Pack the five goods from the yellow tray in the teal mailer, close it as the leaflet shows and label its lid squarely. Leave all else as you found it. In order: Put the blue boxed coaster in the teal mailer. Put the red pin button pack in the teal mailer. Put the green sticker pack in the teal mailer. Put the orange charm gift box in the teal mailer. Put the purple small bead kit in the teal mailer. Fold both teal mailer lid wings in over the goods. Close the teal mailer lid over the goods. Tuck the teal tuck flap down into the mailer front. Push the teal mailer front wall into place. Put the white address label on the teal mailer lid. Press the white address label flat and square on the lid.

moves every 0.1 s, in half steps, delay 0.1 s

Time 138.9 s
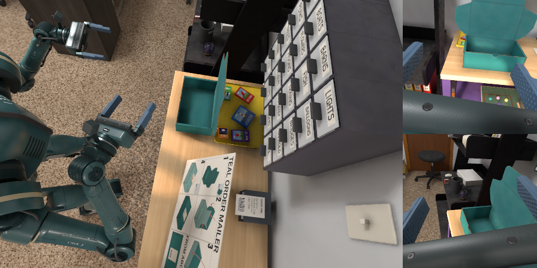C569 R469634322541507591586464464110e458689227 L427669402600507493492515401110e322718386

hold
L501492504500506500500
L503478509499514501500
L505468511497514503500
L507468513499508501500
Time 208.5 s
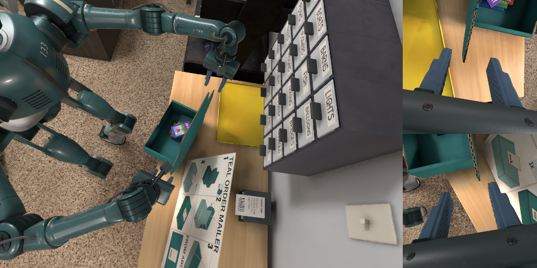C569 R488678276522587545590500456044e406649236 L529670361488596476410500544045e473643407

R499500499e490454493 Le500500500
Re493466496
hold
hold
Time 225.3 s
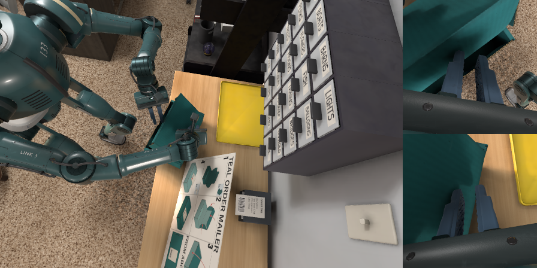C569 R515701329516575564598482496015e433654278 L480689331520583449406502467016e465673428

R483494520500498506500 L500524500501496501500
R479494515501502504500 L494542500503494503500
R477496511501504504500 L492544500
R474496511500504506500 L491538503
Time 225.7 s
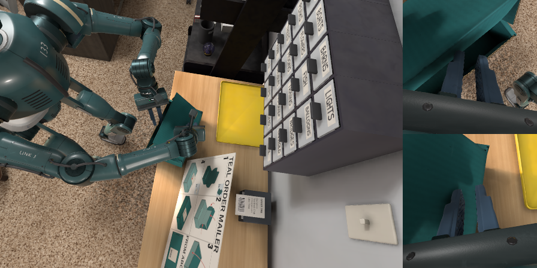C569 R512699332515575564599484496015e432653274 L478694331520584450407501464016e464676428

R474498514499504504500 L493532504
R473500512500504503500 L494528506
R476502510501504504500 L496522504501500499500
R480504508 L497514503
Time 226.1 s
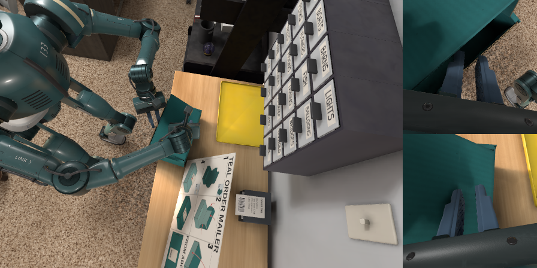C569 R507699334516575564599486492015e431652269 L476700332520584450407501464016e462679430

R483504508500502503500 L497510503500502500500
R483504508500502503500 L497510503
R484506510500502503500e499492493 L497510503
R487510507 L500510503
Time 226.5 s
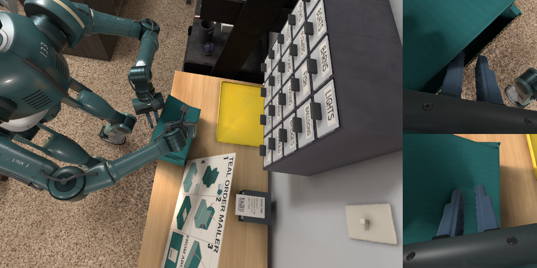C569 R504699335516575563599487490015e430651266 L475703332519585450406501466016e461680431

R489510505500502503500 L500510503500500500500
R489512505 L500508503
R489516505500502506500 L491500506501500499500
R489520505500504506500 L483492508
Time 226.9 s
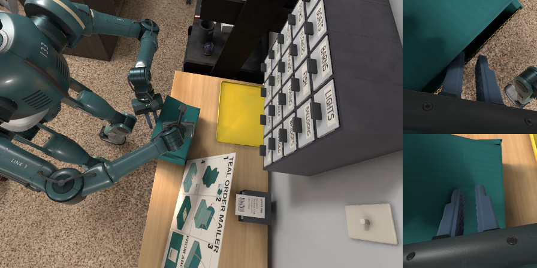C569 R503700335517576563598488488015e429651265 L474705333519585450406501466016e461681432

R487524504499504504500 L473482512
R486526505499504504500 L467474515
R487526504499504504500 L467470515
R490522504500504503500 L467472515500500500500
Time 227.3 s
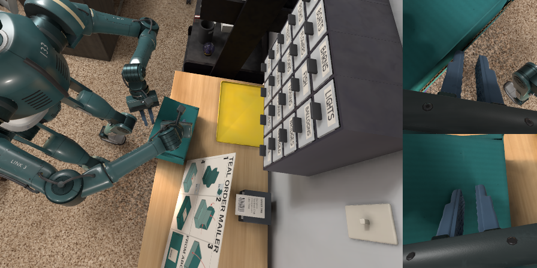C569 R501703336517576563598490484016e429652264 L468701336519585451406501466016e460679433

R490522504500504503500 L474476511
R490522504500504503500 L482482507
R491524503 L489490503
R493522501499502501500 L493494501
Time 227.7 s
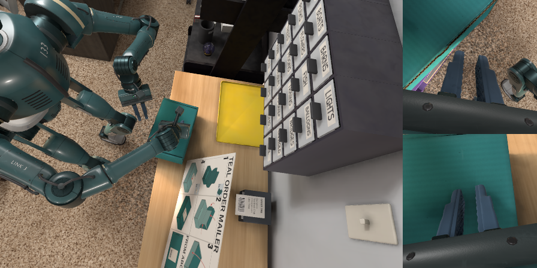C569 R499706337518576562598492482016e428653263 L463697338519585451406501466016e461678434

hold
hold
R496516501
hold
R494512500 L500500500500498503540
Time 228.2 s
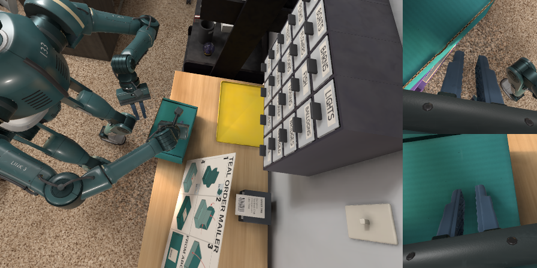C569 R499707337519576562598492481015e428653262 L462696338519585451406501466016e461678434

R490494490503500503500 L497502497504492513540
R485472476507500504500 L494502491508486523540
R480462450511502503500 L490498487512480530540
R470470429513504504500 L485492484517474531540
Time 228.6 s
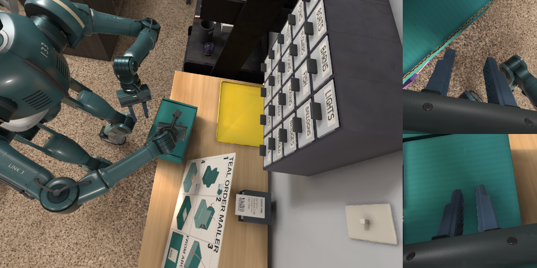C569 R496702332518573566598494480016e424652256 L461696336511589456410490457046e463678428

R463484413514508506500 L482494481521466530534
R463488408511512506500 L482502479522458526500e521482432
R463492408507518507500 L483518480521454510500e519476445
R463494408503526506500 L488534481516450493500e516474454
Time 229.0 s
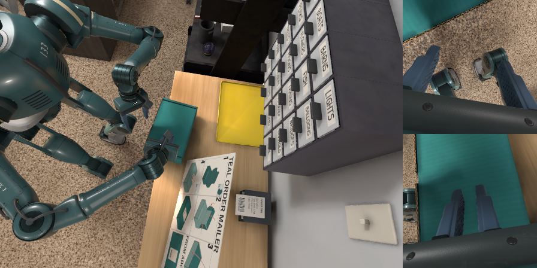C569 R488699313521569569596500471016e411653241 L457697332505596472429484432080e467675415

R465494406498532507500 L495550486510450479500e510484462
R468492403494538506500 L499558490503452472500e501504463
R470490409493540504500 L503560494499458470500e496514470
R470492415491538506500 L509560497496462470500e499504473
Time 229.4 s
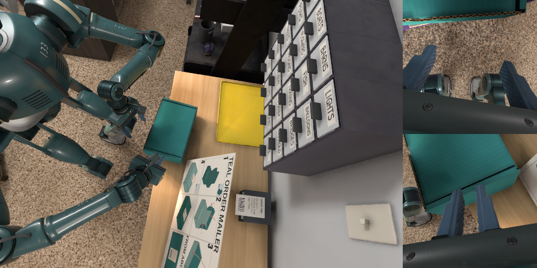C569 R480698293536571560584502446016e395648229 L457708329530594482455497411080e468674407

R474492425490534504500 L516552499495466472500e502492473
R480492436491528503500 L517544497493472476500e503490477
R489494463 L513526499496484487500e502494487
R496500487499504501500 L504510501499496496500
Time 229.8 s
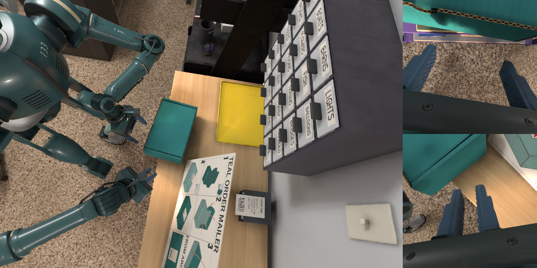C569 R476696280545575549573501431016e385643224 L460717329548587486473499404080e469673403

L501500501
hold
hold
hold
L517508495
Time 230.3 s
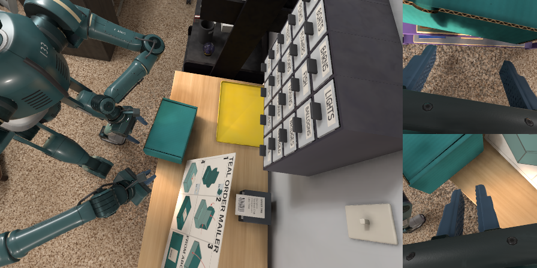C569 R476696280545575548572501431016e385643224 L460717329548587486473499404080e469673403

L536514491503498500500
L543514486503496500500
L541508482500494500500
L543504481500490500500
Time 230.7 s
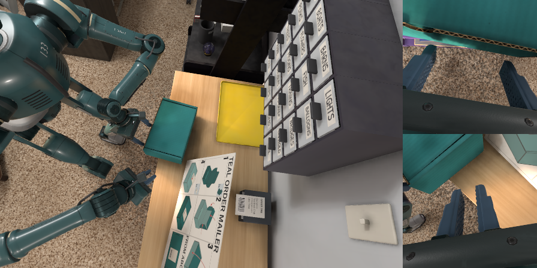C569 R476696280545575548572501431016e385643224 L467720327548587488475501403080e469672402

L546502481500486500500
R500500500 L541500479499486499500
L537500484499488499500
L523500492
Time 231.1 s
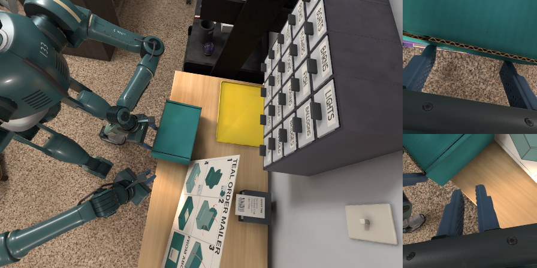C569 R476696280545575548572501431016e385643224 L475720323549587492484500401080e469672399

hold
hold
hold
L490488501
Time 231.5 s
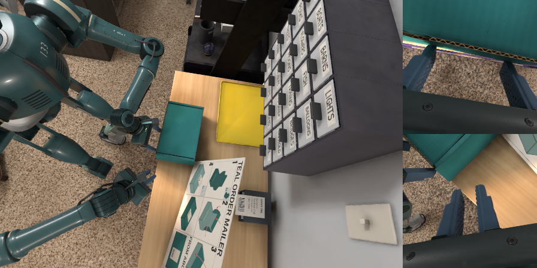C569 R476696280545575548573501431016e385643224 L477720322549587493486500401080e469672399

L476474504
L463464508e506478492
L459464512e511460492
L459466515e513452493
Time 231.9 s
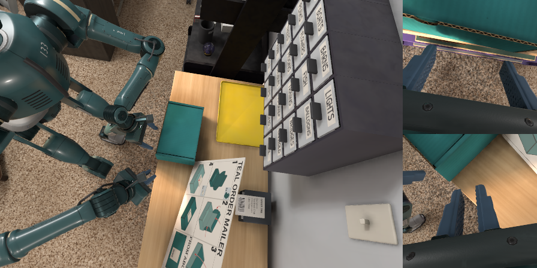C569 R476696280545575548573501431016e385643224 L471714324549587493485500401080e470667398

L463474516e510458496
L479486512e506474500
hold
hold
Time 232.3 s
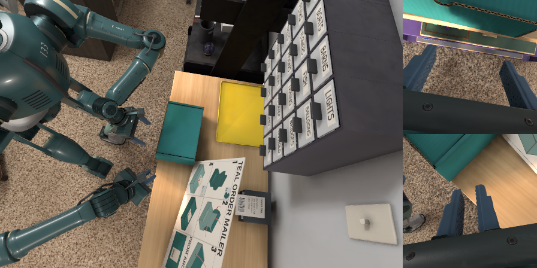C569 R476696280545575548572501431016e385643224 L465710326549587493485500401080e471661397

L500500500
hold
R500492500e500488500 L500492500e500492497
R500476500e500474500 L500478500e500478497
R500460500e499464499 L500460500e500464497
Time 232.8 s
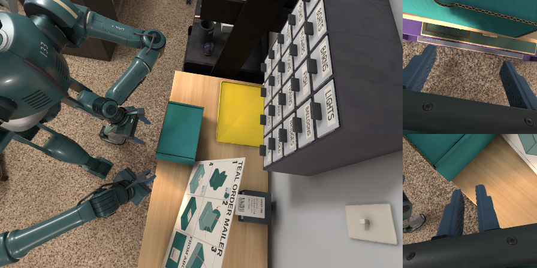C569 R476694280545575548572501431016e385641224 L466708326549587493485500401080e472659397

R500454500e499460499 L500454500e500460497
R500460500e499464499 L500462500e499464499
R500462500e500462500 L500462500e499462499
R500460500e500458500 L500460500e499460499
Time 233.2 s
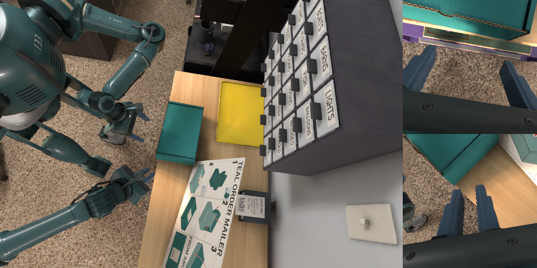C569 R476685280545575548573501431016e384633224 L465699326549587493485500401080e472651397

R500458500e500458500 L500458500e499458499
R501456501e500456500 L500456500e499456499
R500456500e500454500 L500456500e499454499
R500464500e500456500 L499464501e499458499
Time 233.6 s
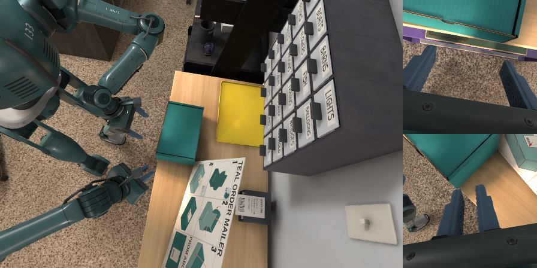C569 R476675280545575548573501431016e385623224 L465689326549587493485500401080e472642397

R500480500e500470500 L499480501e499474499
L500494500500498500500e499492499
Le500500500
hold
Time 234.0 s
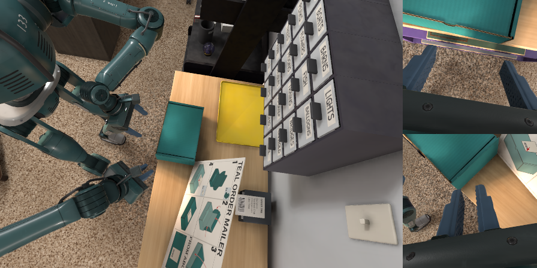C569 R476673280545575548572501431016e385619224 L465687326549587493486500401080e471639397

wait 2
B504499498
B514496492
B528492483
B542487474
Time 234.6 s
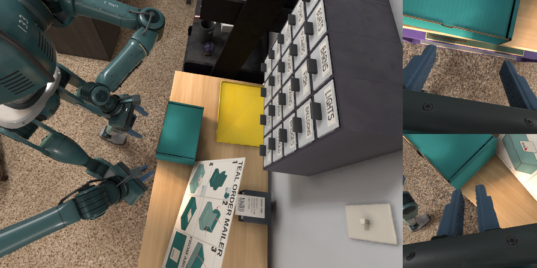C569 R477672277546575548571501430016e386619221 L468687323549587492485500401080e477638391

B552484469
B557483467
B555484468
B549485470
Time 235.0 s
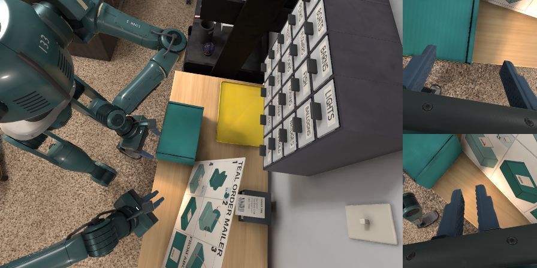C569 R489673253550575543565501424016e393619205 L483687300548587488476500403080e499638366

B538488476
B525493484
B511497493
hold
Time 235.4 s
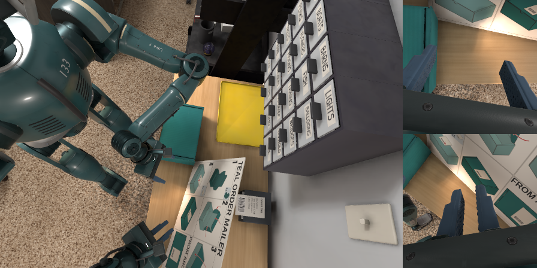C569 R495673236552575540560501420016e395619196 L492687283547587485470500405080e510638352

hold
hold
hold
hold
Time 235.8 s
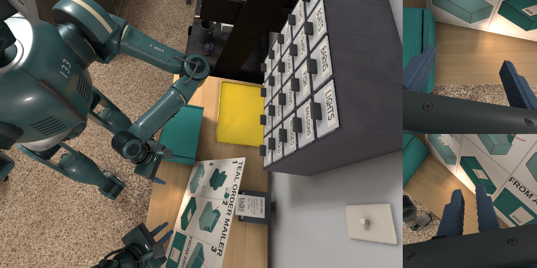C569 R494673237552575540560501420016e395619197 L491687284548587485470500405080e509638353

hold
L524502513500500503460
L548506529498500507460
L563510548494498520464
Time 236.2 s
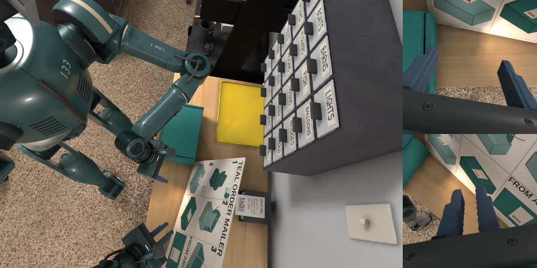C569 R494673237552575540560501420016e395619197 L496687287546588485470499405066e511638359

L566514562492496532500
L570520572491494542500
L568524573488490545500
L570526566484484546500
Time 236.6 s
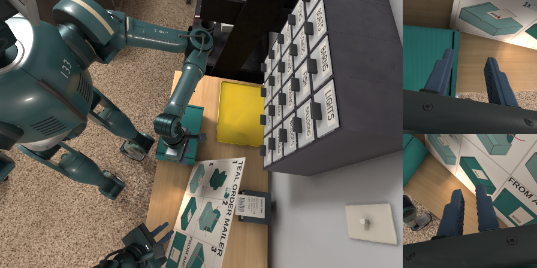C569 R494673237552575540560501420016e395619197 L511691301521596480476485404039e511639386

L571526556481480546500
L577526542475474543500
L577524528471470539500
L578520517466468531500
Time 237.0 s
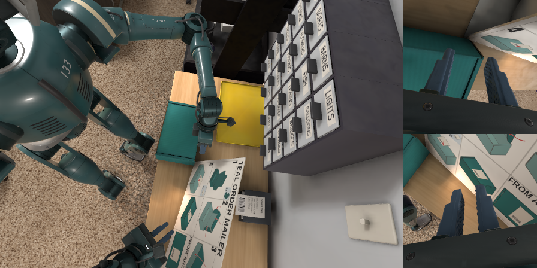C569 R494673237552575540560501420016e395619197 L527696310495593464501464407039e506642401

L576514507461468523500
L575508497459468518500
L576504493455466513500
L574498490452468511500
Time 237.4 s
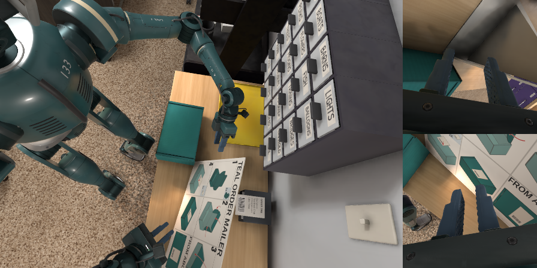C569 R494673237552575540560501420016e395619197 L543698310494577437528440425039e503648406

L572492488450470506500
L570486483450472503500
L568482484450474503500
L562478484450478501500
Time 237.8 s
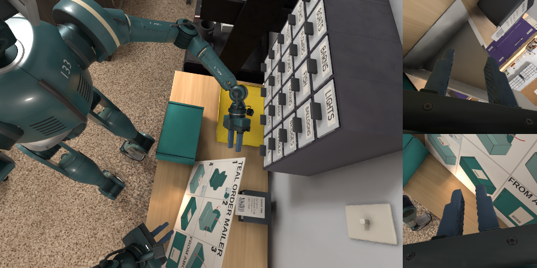C569 R494673237552575540560501420016e395619197 L558695307506549413543420458039e499657404

L558476485452480499500
L547478485458482499500
L536482479465486501500
L519492459476492501500
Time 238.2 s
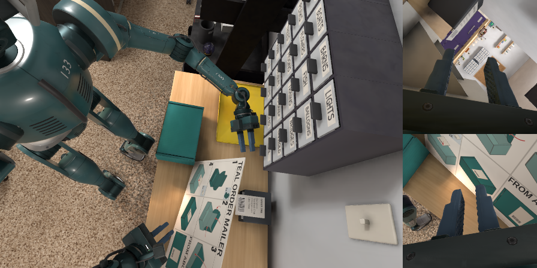C569 R494673237552575540560501420016e395619197 L568691304518520404547412490039e496667397

L504502435487496498500
L493510412496498499500
L486518402
L484518409
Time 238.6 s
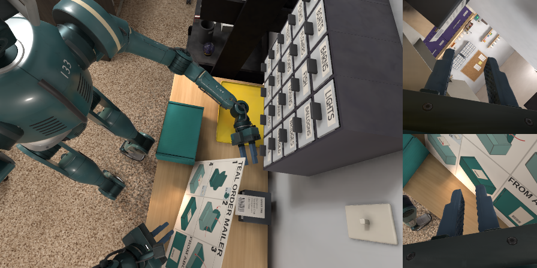C569 R494673237552575540560501420016e395619197 L568693288519514403547412496039e497671384

L486516428
L492506460
L497502486
hold
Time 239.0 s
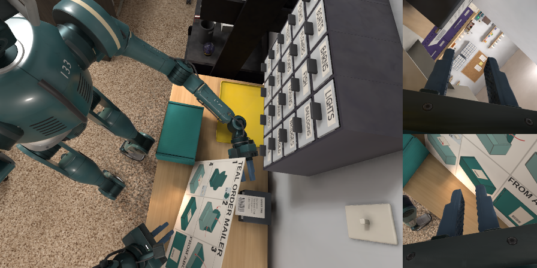C569 R494673237552575540560501420016e395619197 L566695278520515403547412496039e497671376

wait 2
L500500500
L496510499
L489524497
L482538493500502500500
L478546488
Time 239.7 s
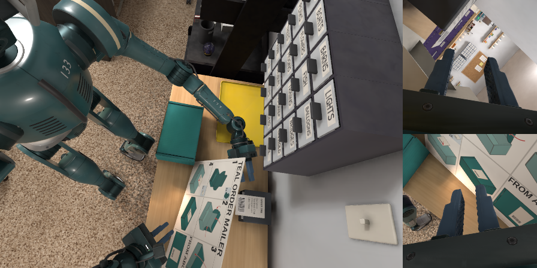C569 R494673237552575540560501420016e395619197 L565698278520515403547412496039e495673375

L479544484
L485536484
L492524489
hold
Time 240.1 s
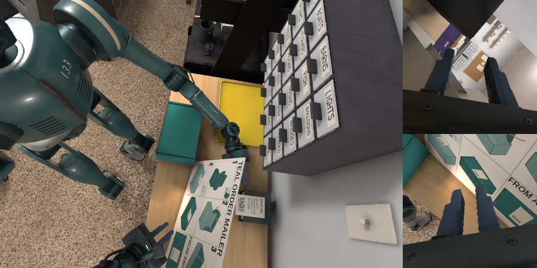C569 R494673237552575540560501420016e395619197 L561707274519515403547412496039e493676370

hold
L500500500
hold
L500502489
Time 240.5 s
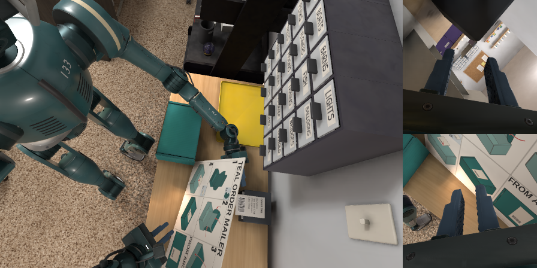C569 R494673237552575540560501420016e395619197 L561707274519515403547412496039e493676370

L502504473499502499500
L503506458
L505506451500502500500
L504502452
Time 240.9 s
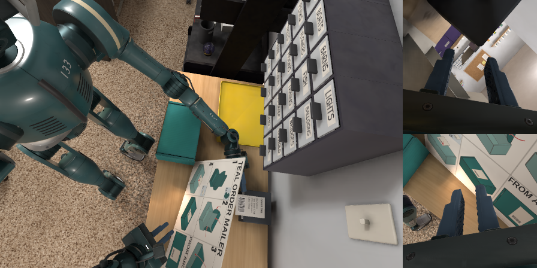C569 R494673237552575540560501420016e395619197 L561709266517514403547412496039e494673359

L502500462
L502500476
L502500490
hold
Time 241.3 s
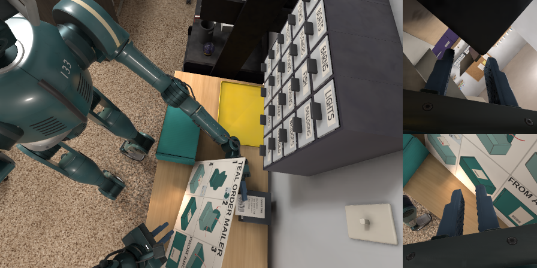C569 R494673237552575540560501420016e395619197 L561709261517514403547412495039e494669351

L500500500
hold
L496500501500500500462
L491500503
L490500501
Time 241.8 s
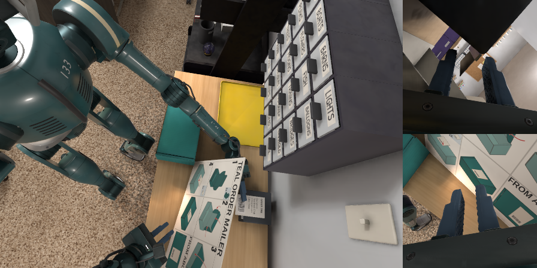C569 R494673237552575540560501420016e395619197 L561708261517514403547412496024e494671353

hold
L499498499
L501498501
L499512501
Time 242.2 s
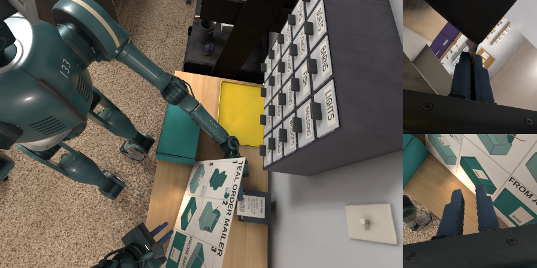C569 R494673237552575540560501420016e395619197 L560705261518512402545411497000e493672355

hold
hold
L500494503507500502500
L503472503508500500500
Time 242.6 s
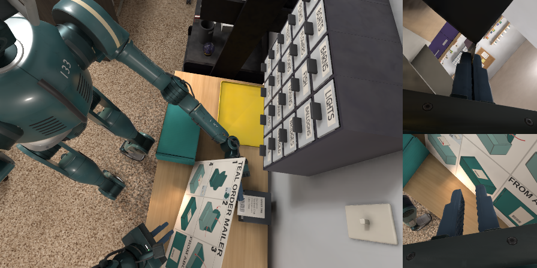C569 R494673237552575540560501420016e395619197 L560705261518514402545411496000e494672356

L510458504504500496500
L515460504500500492500
L521464502500500489500
L524468505500500492500
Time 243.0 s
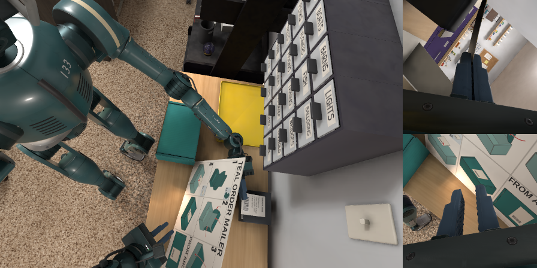C569 R494673237552575540560501420016e395619197 L563697261518514403540409494000e496670361

L515478504500500494500
hold
hold
L500500500
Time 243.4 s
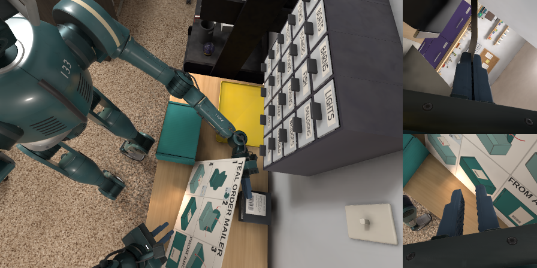C569 R494673237552575540560501420016e395619197 L565694262519514403538408494000e497669361

R500502503 L500500506
R503504517499498499500 L505494528497500500500
R504506533499498496500 L512488555
R506508550499496493500 L517484584497500500500
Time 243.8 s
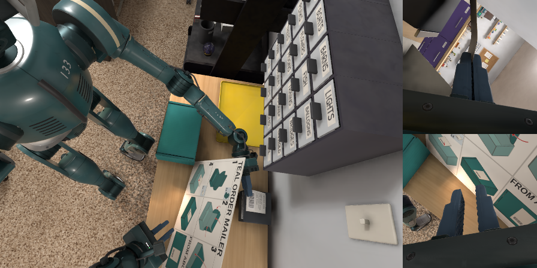C569 R495674240553575540561500420016e396619197 L566693268519513403538408495000e498670366

R506512561499494493500 L517482601497500500500
R506516569497494491500 L515482611
R506516572496492490500 L508482612499500501500
R505516576497492491500 L493484610
